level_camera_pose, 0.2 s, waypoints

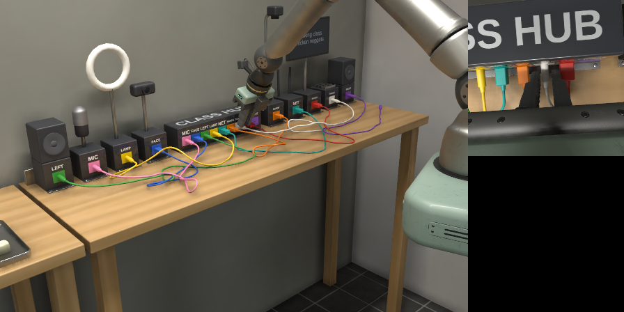R 18 449 1485, -30 89 35, 76 0 65, 16. Camera 497, -1 35 94, 100 3 0
R504612621470589535576500565016

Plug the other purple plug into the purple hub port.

R510607622472589537579500561020
